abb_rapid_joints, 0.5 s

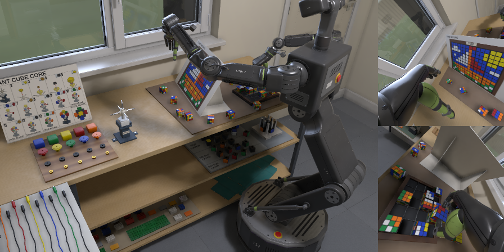R joints 63 69 -77 105 95 -47 -32, 449 -256 102, 1 0 -100, 51 86 0, 18, tips 17 25 107, 17 70 108, 6 45 63, -10 42 56, -22 42 51. L joints 86 29 -43 47 77 -88 -35, 652 254 339, 0 -1 -100, -67 74 -1, 96, tips 15 12 123, 21 -106 124, 4 -106 125, -13 -107 122, -28 -104 102. Torso joints 411. Base. Camera -529 1457 1086, 54 -61 -58, -73 -68 3
T_ROB_R: MoveAbsJ [62.8,68.5,-77.3,105.0,95.3,-46.7,-31.8], vmax, fine, tool0;
T_ROB_R: g_MoveTo 18.1;
T_ROB_R: Set_thumb [16.9,24.5,106.7];
T_ROB_R: Set_index [16.9,70.0,107.6];
T_ROB_R: Set_middle [6.5,45.2,62.6];
T_ROB_R: Set_ring [-10.1,41.9,56.1];
T_ROB_R: Set_little [-22.0,41.9,50.9];
T_ROB_L: MoveAbsJ [86.3,28.7,-43.0,46.8,76.6,-88.4,-34.9], vmax, fine, tool0;
T_ROB_L: g_MoveTo 96.0;
T_ROB_L: Set_thumb [15.1,12.0,123.1];
T_ROB_L: Set_index [21.1,-105.7,124.2];
T_ROB_L: Set_middle [4.0,-106.2,125.3];
T_ROB_L: Set_ring [-12.5,-106.9,121.5];
T_ROB_L: Set_little [-28.1,-104.4,102.2];
Set_torso [411.1];
Set_base [0.0,0.0,0.0];

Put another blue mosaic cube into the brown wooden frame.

T_ROB_R: MoveAbsJ [62.5,66.7,-79.1,102.8,104.4,-50.9,-50.4], vmax, fine, tool0;
T_ROB_R: g_MoveTo 2.6;
T_ROB_R: Set_thumb [17.6,34.2,103.2];
T_ROB_R: Set_index [18.2,60.2,104.3];
T_ROB_R: Set_middle [6.5,45.2,62.5];
T_ROB_R: Set_ring [-10.5,41.4,56.7];
T_ROB_R: Set_little [-21.6,41.9,50.7];
T_ROB_L: MoveAbsJ [86.2,28.7,-43.0,46.8,76.6,-88.4,-34.8], vmax, fine, tool0;
Set_base [0.1,0.0,0.0];
